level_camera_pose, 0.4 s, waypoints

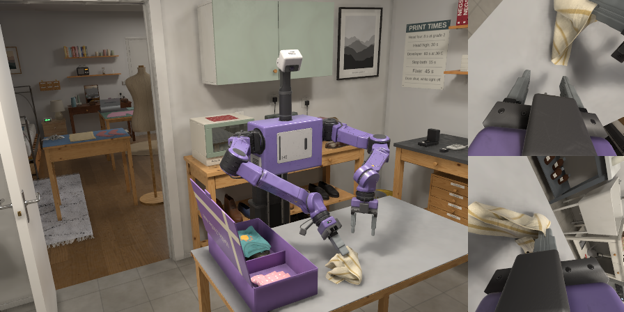R 361 700 1157, 43 66 -62, 2 -70 -72, 3. L 467 679 1269, -7 98 -18, -93 0 38, 62. Base. Camera 786, -1 27 96, 100 5 0
R590675539543566438502430428003 L617670567493598482407500538062 B500500500

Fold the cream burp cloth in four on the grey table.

R592671539546580462520449417000 L616670567499598481400500507058 B500500499
